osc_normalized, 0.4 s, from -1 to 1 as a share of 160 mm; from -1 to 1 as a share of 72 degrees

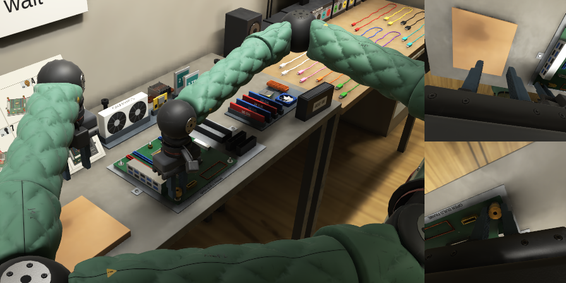R 640 139 42, 0 0 -100, 22 98 0, 21. L 758 336 172, 0 0 -100, -6 -100 0, 42. Camera 50 830 823, 48 -67 -57, -80 -60 3

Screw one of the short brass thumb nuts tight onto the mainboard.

[0.003, 0.001, -0.002, -0.001, 0.001, -0.636, 1.00, 0.000, 0.000, 0.000, 0.000, 0.000, 0.000, 0.23]
